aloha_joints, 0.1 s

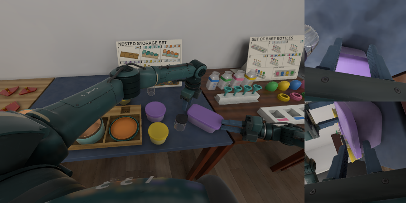R joints 77 36 -119 59 11 62 147, 542 -127 60, 3 96 -27, -1 -27 -96, 27. L joints 80 4 -87 44 82 -84 114, 597 54 61, 0 0 -100, 96 -27 1, 44. Torso joints 344. Base. Head 24 43. Camera 105 34 517, 67 30 -68, 41 -91 0
[1.392, 0.073, -1.527, 0.768, 1.424, -1.458, 1.996, 0.40, 1.349, 0.637, -2.074, 1.031, 0.196, 1.077, 2.564, 0.24, 0.344, 0.000, 0.000, 0.000, 0.417, 0.752]

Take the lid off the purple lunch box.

[1.382, 0.064, -1.539, 0.750, 1.427, -1.443, 1.984, 0.40, 1.341, 0.616, -2.069, 1.017, 0.200, 1.066, 2.565, 0.24, 0.344, 0.000, 0.000, 0.000, 0.417, 0.752]
